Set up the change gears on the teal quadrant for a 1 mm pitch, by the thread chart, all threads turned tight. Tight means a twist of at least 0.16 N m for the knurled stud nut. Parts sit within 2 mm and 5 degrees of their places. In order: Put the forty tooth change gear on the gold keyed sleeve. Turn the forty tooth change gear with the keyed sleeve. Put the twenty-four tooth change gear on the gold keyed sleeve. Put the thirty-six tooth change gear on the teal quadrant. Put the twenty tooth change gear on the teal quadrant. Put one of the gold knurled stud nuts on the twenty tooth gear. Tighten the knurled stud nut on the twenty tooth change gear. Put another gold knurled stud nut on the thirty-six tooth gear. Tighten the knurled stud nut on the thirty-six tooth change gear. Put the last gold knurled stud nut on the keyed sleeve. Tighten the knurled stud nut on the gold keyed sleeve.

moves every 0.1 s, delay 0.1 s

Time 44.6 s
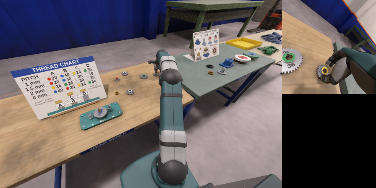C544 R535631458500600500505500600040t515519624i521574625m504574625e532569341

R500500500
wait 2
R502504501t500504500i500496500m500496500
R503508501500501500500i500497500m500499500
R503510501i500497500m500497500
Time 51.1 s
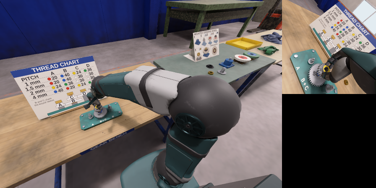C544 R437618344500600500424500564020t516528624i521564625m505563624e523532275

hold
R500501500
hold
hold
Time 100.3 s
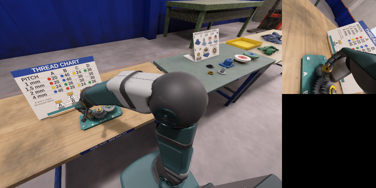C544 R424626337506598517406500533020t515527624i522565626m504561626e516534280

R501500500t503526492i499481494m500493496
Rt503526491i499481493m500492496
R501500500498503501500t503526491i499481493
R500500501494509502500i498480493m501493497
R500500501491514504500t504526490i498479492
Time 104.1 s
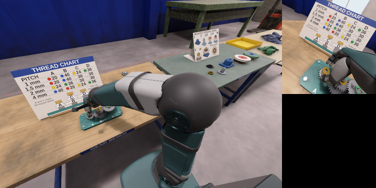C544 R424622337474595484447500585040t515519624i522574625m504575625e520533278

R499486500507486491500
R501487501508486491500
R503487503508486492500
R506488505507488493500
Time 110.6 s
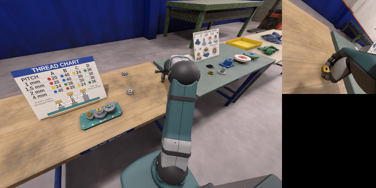C544 R548636432500600500514500599019t516528624i521565624m504559626e536550322

R498466498
R495457496
R486456488500498500500
R475461479500496500500
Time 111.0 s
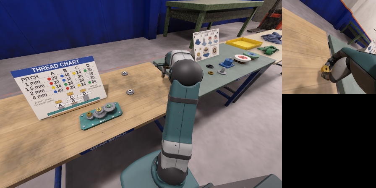C544 R545619430500600500513500599019t516528624i521564625m504559626e534545315

R466475471500494500500i500494498
R460488467500493500500t499516496i500493498m500491496
R457496466499492500500t500517495i500492497m500490496
R456498465499492500500t500518494i500491497
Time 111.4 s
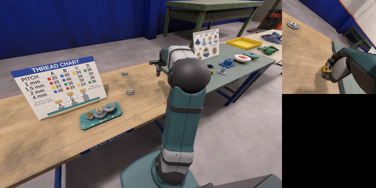C544 R532611418500600501505499600018t516528624i521564625m504559626e530539304

R455499465499491500500
R455500465499491500500
R455500465499490500500
R454500464499490500500
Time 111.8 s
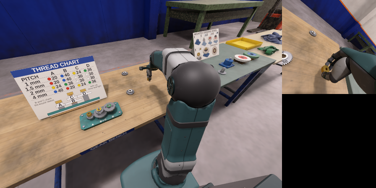C544 R513611403500600500491500600018t516528624i522564624m504559626e527534291

R454500464500489501500
R454500464500489501500
R454500464499488501500
R453499464499488500500
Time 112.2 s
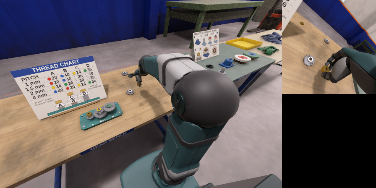C544 R492611385500600501472499596018t516528624i522564624m504559626e527532277

R453499464499487500500
R453500464499487501500
R453500463499487501500
R453500463500486501500
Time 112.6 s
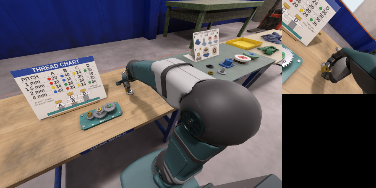C544 R474610370500600500454500589018t516528624i522564624m504559626e529532271

R453500463500486500500
R454500463499486500500
R459503467499488501500
R467506474500490501500
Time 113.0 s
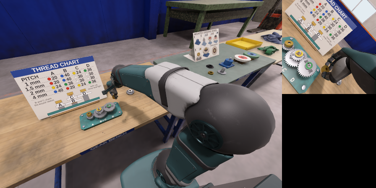C544 R456611356500600500437500578018t516528624i522564624m504559626e530532270

R479511483500494501500t499518495m501490495
R489513491
R495508496499499500500t499515496i499493498m501491495
Rt499512497i499496499m501492496
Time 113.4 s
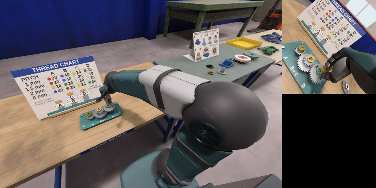C544 R451615351500600500433500574018t515528624i521564624m504558626e529532271

hold
hold
hold
R499506500
R499511501
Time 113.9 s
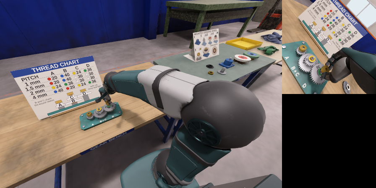C544 R450615351500600500433500574019t515527624i521564624m505559626e528532271

R499511501
R500508500
R500506500t500514497i500495499
Ri500496499
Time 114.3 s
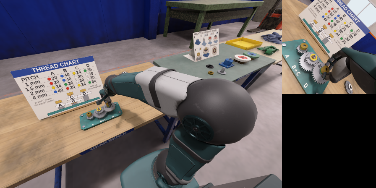C544 R450619351500600500433500574019t514527624i521563624m505558625e527532273

Rt501517496i500495499
Rt501519494i500494498m500491496
Rt501515496i500495498m500493497
R500501500t500505499i500498499m500498499
R500499500t500499500i500501500m500501500
Rt500496500i500503500m500503500
Rt500495500i500505501m500505500
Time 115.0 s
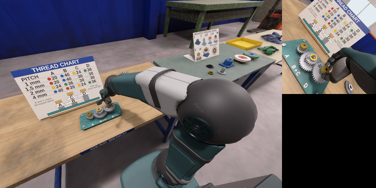C544 R450619351500600500433500574023t514524624i521564624m504560625e527532273

Rt500488500i500514501m501515499
Rt501493500i500510501m500517500
Rt501497500m500511500
Ri500502500
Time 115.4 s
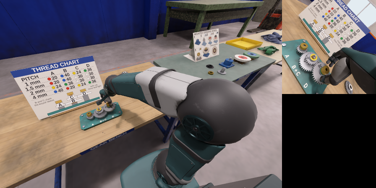C544 R450619351500600500433500574045t515516624i521576625m505576625e527532273

R498500500501500501500
R492501503503499503500
R485502505504498504500
R484501504504498504500
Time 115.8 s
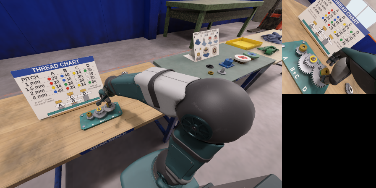C544 R447620353497600503432496573048t515513625i521577625m505577625e526532274

R485499503504498504500
R487500507503499503500t501509500
R490501513t500512500
R497501515501502501500t497514499
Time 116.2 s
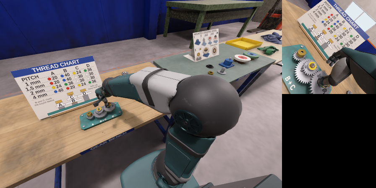C544 R442619356493600507431490572051t521511625i521577625m505577625e524532277

R503500514500503500500t493512499
R509500510500503500500t490507499
R513501505t491501499
R514501498501501500500t493496500
